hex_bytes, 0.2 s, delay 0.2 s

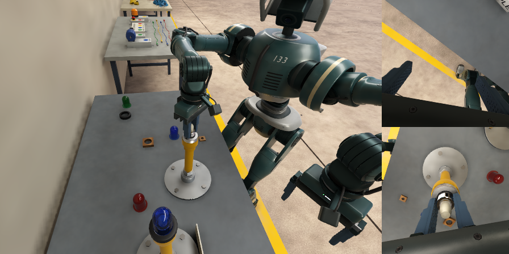R 18 422 459, -1 100 0, -59 0 -81, 27. L 291 439 203, 0 100 0, -57 0 82, 110. Base. Camera 684, 3 66 75, 100 -4 0

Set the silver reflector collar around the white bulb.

8008008008008008009D3800800800800800800000800800800
